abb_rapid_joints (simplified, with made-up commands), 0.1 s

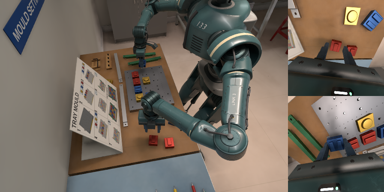R joints 60 53 -76 125 -110 92 -96, 347 -191 83, -1 0 -100, 24 97 0, 45. L joints 63 67 -81 120 -107 83 -50, 367 278 72, 0 1 -100, -97 24 0, 46. Torso joints 431. Base. Camera 426 718 832, -5 -65 -76, -99 15 -6
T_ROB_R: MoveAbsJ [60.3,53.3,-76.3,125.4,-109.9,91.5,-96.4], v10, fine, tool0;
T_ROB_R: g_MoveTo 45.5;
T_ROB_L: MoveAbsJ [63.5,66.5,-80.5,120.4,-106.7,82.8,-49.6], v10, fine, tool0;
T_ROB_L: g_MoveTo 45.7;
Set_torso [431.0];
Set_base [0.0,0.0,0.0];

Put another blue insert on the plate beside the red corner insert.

T_ROB_R: MoveAbsJ [61.0,46.5,-78.6,124.4,-111.8,92.7,-101.4], v300, fine, tool0;
T_ROB_R: g_MoveTo 35.8;
T_ROB_L: MoveAbsJ [62.7,69.0,-80.5,118.9,-106.5,81.0,-54.5], v150, fine, tool0;
Set_base [-0.1,0.0,0.0];
